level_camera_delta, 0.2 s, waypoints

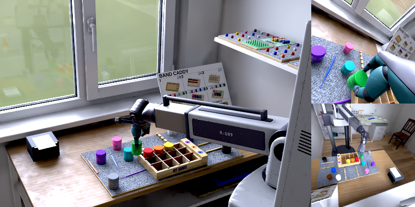R -57 869 1511, -1 100 0, -2 0 100, 18, tips 15 19 122, 14 72 123, 7 33 78, -8 29 71, -16 30 62. Base. Camera 1000, 1 41 91, 100 -3 0

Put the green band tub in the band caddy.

R541477525500486500485t501516496i502483497m500499496r500499496l500500498 B500500500
